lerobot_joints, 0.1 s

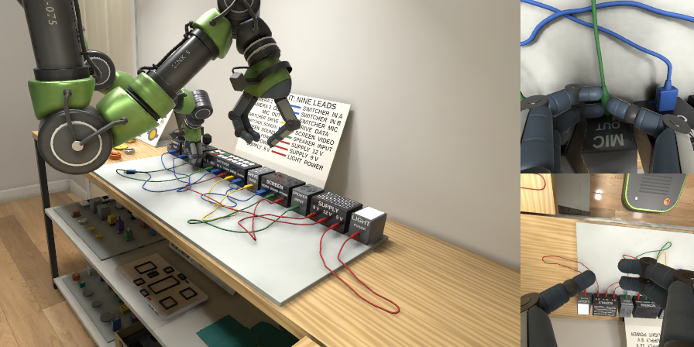R joints 16 -3 137 -37 -109 -138, 370 -371 277, -1 1 -100, -19 98 1, 25, tips 0 -22 130, 12 20 131, -12 21 131. L joints -6 28 50 -41 -76 -87, 636 234 28, 2 0 -100, 22 97 1, 2, tips 0 8 126, 12 -14 130, -12 -10 131. Torso joints 775. Base. Camera -99 -831 447, 68 66 -33, 71 -70 7
{"right_j1.pos": 16.3, "right_j2.pos": -2.8, "right_j3.pos": 136.8, "right_j4.pos": -37.1, "right_j5.pos": -109.4, "right_j6.pos": -137.6, "right_grip.pos": 20, "right_thumb_x.pos": 0.0, "right_thumb_y.pos": -22.1, "right_thumb_z.pos": 129.7, "right_index_x.pos": 11.5, "right_index_y.pos": 20.4, "right_index_z.pos": 130.9, "right_middle_x.pos": -11.5, "right_middle_y.pos": 20.7, "right_middle_z.pos": 130.7, "left_j1.pos": -6.0, "left_j2.pos": 28.4, "left_j3.pos": 50.3, "left_j4.pos": -41.4, "left_j5.pos": -76.0, "left_j6.pos": -87.0, "left_grip.pos": 2, "left_thumb_x.pos": 0.0, "left_thumb_y.pos": 7.5, "left_thumb_z.pos": 126.4, "left_index_x.pos": 11.5, "left_index_y.pos": -13.7, "left_index_z.pos": 129.9, "left_middle_x.pos": -11.5, "left_middle_y.pos": -9.6, "left_middle_z.pos": 130.8, "t1.pos": 774.6, "forward.pos": 0.0, "left.pos": 0.0, "turn_left.pos": 0.0}

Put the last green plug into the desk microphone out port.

{"right_j1.pos": 16.2, "right_j2.pos": -2.7, "right_j3.pos": 136.6, "right_j4.pos": -37.1, "right_j5.pos": -109.4, "right_j6.pos": -137.5, "right_grip.pos": 20, "right_thumb_x.pos": 0.0, "right_thumb_y.pos": -21.8, "right_thumb_z.pos": 129.6, "right_index_x.pos": 11.5, "right_index_y.pos": 20.3, "right_index_z.pos": 131.0, "right_middle_x.pos": -11.5, "right_middle_y.pos": 20.8, "right_middle_z.pos": 130.6, "left_j1.pos": -6.0, "left_j2.pos": 28.4, "left_j3.pos": 50.8, "left_j4.pos": -41.4, "left_j5.pos": -75.7, "left_j6.pos": -87.9, "left_grip.pos": 0, "left_thumb_x.pos": 0.0, "left_thumb_y.pos": -3.8, "left_thumb_z.pos": 118.2, "left_index_x.pos": 11.5, "left_index_y.pos": -2.7, "left_index_z.pos": 124.0, "left_middle_x.pos": -11.5, "left_middle_y.pos": 3.8, "left_middle_z.pos": 122.3, "t1.pos": 774.6, "forward.pos": 0.1, "left.pos": 0.0, "turn_left.pos": 0.0}
